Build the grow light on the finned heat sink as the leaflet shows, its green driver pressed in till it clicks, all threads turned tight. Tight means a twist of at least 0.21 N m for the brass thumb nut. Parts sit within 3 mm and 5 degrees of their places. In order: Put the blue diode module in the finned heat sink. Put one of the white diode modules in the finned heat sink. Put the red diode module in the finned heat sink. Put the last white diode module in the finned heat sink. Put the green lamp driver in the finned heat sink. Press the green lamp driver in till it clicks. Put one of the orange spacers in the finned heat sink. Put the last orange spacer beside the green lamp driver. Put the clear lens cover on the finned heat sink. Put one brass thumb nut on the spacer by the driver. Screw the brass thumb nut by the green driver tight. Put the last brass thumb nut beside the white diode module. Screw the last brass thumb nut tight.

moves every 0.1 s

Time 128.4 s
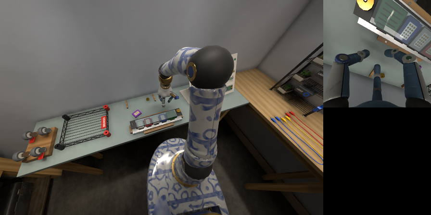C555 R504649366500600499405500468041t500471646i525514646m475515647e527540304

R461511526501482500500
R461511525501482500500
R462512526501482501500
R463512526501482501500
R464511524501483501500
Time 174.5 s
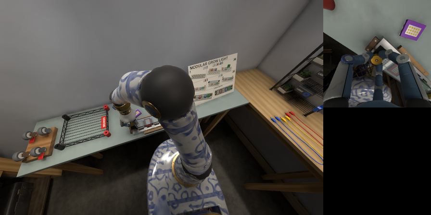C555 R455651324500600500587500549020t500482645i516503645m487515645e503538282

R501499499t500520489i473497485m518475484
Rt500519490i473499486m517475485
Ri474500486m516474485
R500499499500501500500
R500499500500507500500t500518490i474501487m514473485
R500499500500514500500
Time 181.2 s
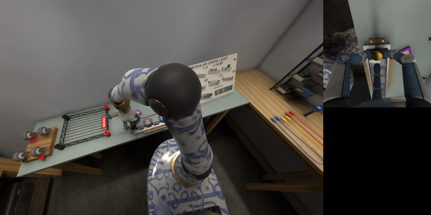C555 R456648324500600500524500597035t500474646i522513647m478513646e506537282

R500502500e496501497
R500504500t500502500i498499500m502499500
R499506500t500504500i496498500m504498500
R500506500
R500504500t500504500i496498500m504498500
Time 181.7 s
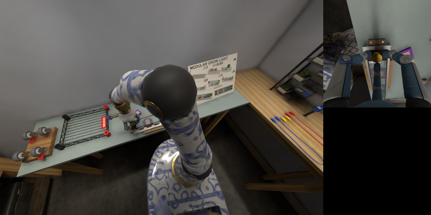C555 R455650324500600500525500597030t500477646i520512647m480512646e504538282

R500502500t500504500i496498500m503498500
R500502500t500504499i494496498m506496498
Rt500510495i486492492m514492492
Rt500516492i480488487m521488487
R500500500500501500500
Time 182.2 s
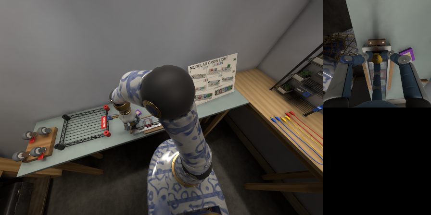C555 R455651324500600500525500597022t500480646i516509646m483510646e504538282

R500500500500505500500t500514494i483490490m518490490
R500500500500511500500t500516492i480488488m521488487
R500500500500519500500t500514493i483490490m518490489
R500500500500524500500m518489490
R500500500500527500500i481492490m516487490
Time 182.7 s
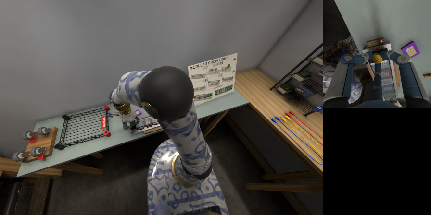C555 R456651324500600500548500588021t500481645i517506645m486512645e503538282

R500500500500527500500t500516492i478493488m518484488
R500499500500522500500t500518491i474493486m519481486
R500499500500516500500t500520489i472493483m520477483
R501499499500509500500i472495484m520476483
Ri472497485m519474483
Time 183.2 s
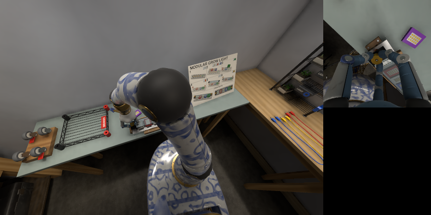C555 R455651324500600499575500566020t500482645i516503644m488515645e502538281

R501499499i472498485m518473483
Ri471499485m518472483
Ri471500485m517471483
R501499499500504500500
R501499499500509500500i471501485m517470482
R501499499500512500500
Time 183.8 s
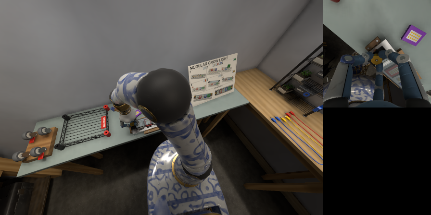C555 R455651324500600500580500560020t500482645i516503644m487515645e502538280

R501499499500513500500t501520489i471503485m516468481
R501499499500511500500
R501499499500508500500t501520489i471505486m515466481
hold
Rt501520489i471506486m515465481
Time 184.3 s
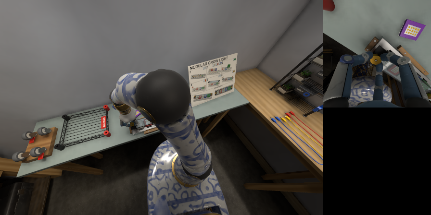C555 R455651324500600500587500549021t500480645i506515643m487514645e501539280

R500500498500501500500t501521488i477496487
Rt501522488i495488495
R498500501501501500500t501524487i500483497m517476484
R501500502500504500500t500516492i502481498m516507496
R500499502500507500500t500514494i505483500m513509498
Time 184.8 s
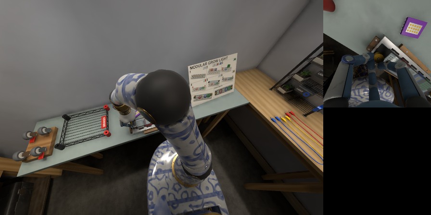C555 R455651323500600500589500546016t500484644i491515635m491488637e501538280

R500500502500509500500t500511495i508485502m510511500
R500501503500509500500t500507497i512487504m505513503
R500501503500507500500t500504498i514488505m502514504
R500502503501505500500t500503498i516490506m499515505
R500502504501503501500t500501499i517490507m498516506
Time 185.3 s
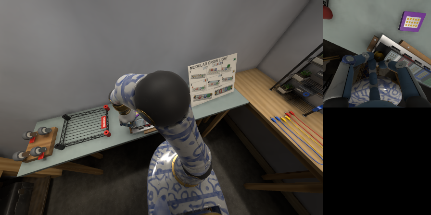C555 R455651323501600500594500533014t500483646i494516638m491491638e501538280

R500502504t500501499i517491507m497516506
Rt500500499i518492507m496516506
Rt500500499
Rt500502500i516494507m496512506
R498501504t500500501i517496507m497508503
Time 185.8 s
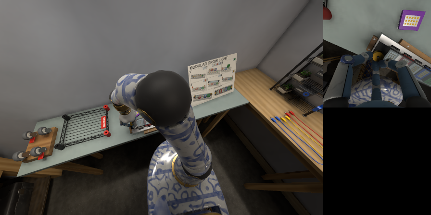C555 R456651323500600500595500532017t500481646i496514638m485505645e501538279

R498500503t500495501i523500509m493508502
Rt500491500i527502508m490509501
R498500503t500491500i529503508m491507501
R497500503i530502508
R498498501t500499500i521500504m499501500
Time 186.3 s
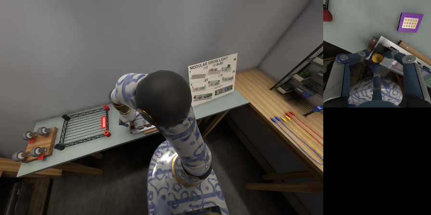C555 R455650324500600500595500532042t500471647i525517647m476514646e502538279

R501488500t500496500m496503500
R503480498t500491500i506502499m491505500
R508476494i502502499
R514476490m494503500
R520477486
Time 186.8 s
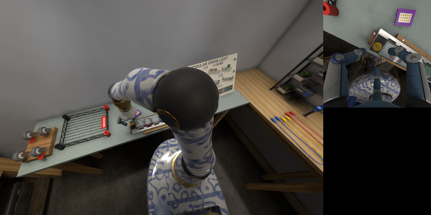C555 R460640321499600500595501533059t500462647i533518647m467519647e510535276

R522479484
R518484487
R512490491
R505495496
R502498498
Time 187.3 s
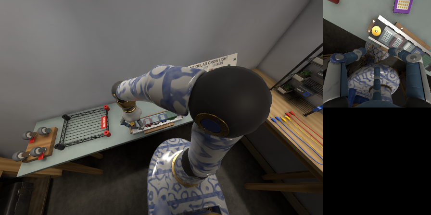C555 R466634316499600500595501533059t500462647i533519647m467519647e523532272

hold
hold
hold
hold
hold
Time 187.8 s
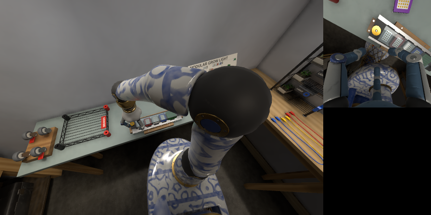C555 R466634315500600500595500533059t500462647i533519647m467519647e523532272

hold
hold
hold
hold
hold
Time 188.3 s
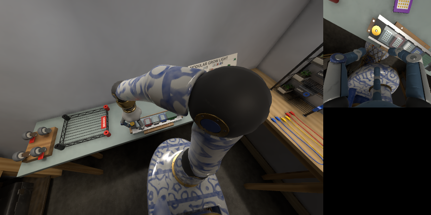C555 R466634315500600500595500533059t500462647i533519647m467519647e523532272

done
